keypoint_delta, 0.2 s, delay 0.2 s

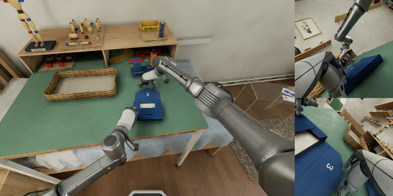R 1 629 637, -3 99 14, -100 -3 3, 29, tips 15 19 122, 16 82 124, 7 47 80, -11 43 72. L -57 600 404, 20 74 64, -21 67 -71, 0, tips 22 -48 87, 20 -46 132, 6 -47 80, -11 -43 72. Base. Head 0 49. Camera 641, 0 75 66, 100 0 0

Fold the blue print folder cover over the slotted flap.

R500509501495501500504501499t500500500i500500500m500500500r500500500 L500505501499502498499502498t500499500i502507496m500500500r500500500 B500500500
